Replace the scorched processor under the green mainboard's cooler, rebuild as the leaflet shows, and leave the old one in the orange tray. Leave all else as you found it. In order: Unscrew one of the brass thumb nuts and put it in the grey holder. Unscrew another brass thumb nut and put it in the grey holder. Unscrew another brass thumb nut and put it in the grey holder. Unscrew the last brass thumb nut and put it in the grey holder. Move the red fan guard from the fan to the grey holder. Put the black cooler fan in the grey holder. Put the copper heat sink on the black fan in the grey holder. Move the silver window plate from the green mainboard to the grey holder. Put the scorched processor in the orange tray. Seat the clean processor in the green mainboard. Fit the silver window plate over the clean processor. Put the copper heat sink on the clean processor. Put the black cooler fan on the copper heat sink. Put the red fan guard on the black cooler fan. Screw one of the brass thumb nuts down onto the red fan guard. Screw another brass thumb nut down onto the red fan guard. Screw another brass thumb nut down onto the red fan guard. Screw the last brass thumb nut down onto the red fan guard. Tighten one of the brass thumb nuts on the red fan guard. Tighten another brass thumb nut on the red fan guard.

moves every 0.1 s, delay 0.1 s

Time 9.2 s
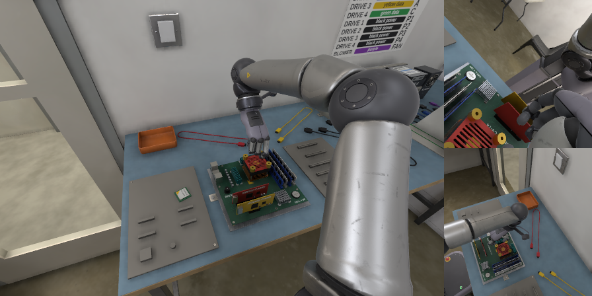C542 R526589348500600501516501401016t514518590i514558591m505536562r491534555e550530305 E470542

R498507494499561500500t500501500e558528494
R499507494499561500500t500505499i501494498m500500499r500500499e566537488
R498507494500560500500t500502500i500499500m499500500r500499500e568546483
R497507494500560500500t501505499i501495499m500500499r500500499e566558478
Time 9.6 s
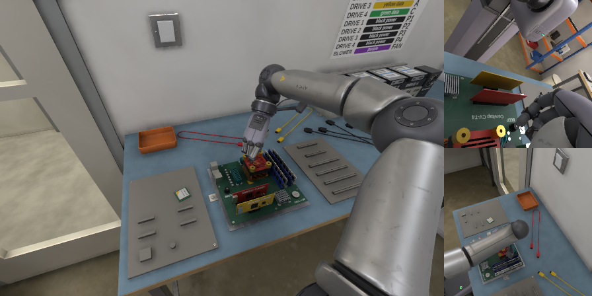C542 R526592346500600500444500417012t514521590i515555590m505536562r491534555e568538304 E470542

R497507494500560500500t500500501i499503501m500500501r500500501e558573478
R496506495500558501500e545582479
R496505496500553501500e529578482
R497503497500542501500t500499500i500501500e517558486
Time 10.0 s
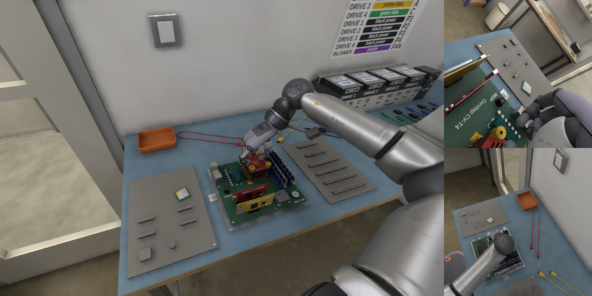C542 R525595344501600501403501475012t514522591i514557591m505536562r491534556e588562296 E470542

R498502498499529501500
R499502498499516500500
R500501499
hold
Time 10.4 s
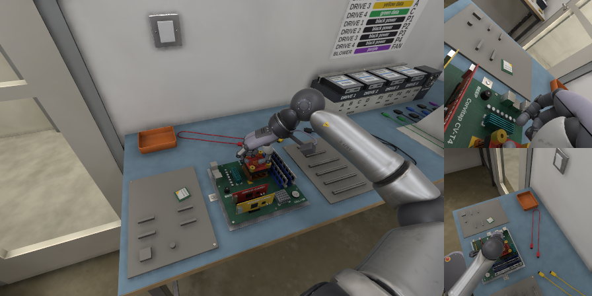C542 R524596344500600500400500508012t514521590i514557591m505536563r491534556e593578292 E470542

R499499500500500500500
R499499499
hold
hold
hold
